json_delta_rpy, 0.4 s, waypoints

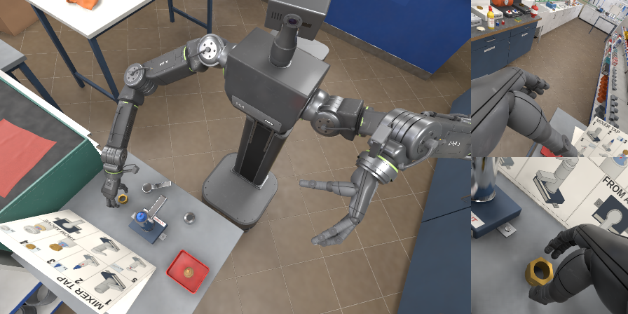R 564 -300 28, -3 14 -99, 98 18 -1, 51, tips 12 8 105, 20 71 106, 5 71 105, -9 33 56, -18 33 50. L 449 255 628, 50 -68 -54, -71 -68 21, 81, tips 13 10 103, 18 -89 104, 3 -89 105, -11 -90 102, -24 -88 86. Base. Camera 654 175 1049, -45 -18 -88, -55 83 11

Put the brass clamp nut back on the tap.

{"right": {"position": {"x": -0.2, "y": 1.2, "z": -8.2}, "rotation": {"roll": -0.1, "pitch": -0.1, "yaw": -0.1}, "grip": 0.59, "thumb": {"thumb_x": 0.0, "thumb_y": 1.6, "thumb_z": 0.0}, "index": {"index_x": -0.1, "index_y": -1.4, "index_z": 0.0}, "middle": {"middle_x": 0.0, "middle_y": -1.4, "middle_z": 0.0}, "ring": {"ring_x": 0.0, "ring_y": 1.0, "ring_z": -0.5}, "little": {"little_x": 0.0, "little_y": 0.4, "little_z": -0.3}}, "left": {"position": {"x": -0.1, "y": -0.1, "z": 0.0}}, "base": {"forward": -0.1, "left": 0.1, "turn_left": 0.0}}
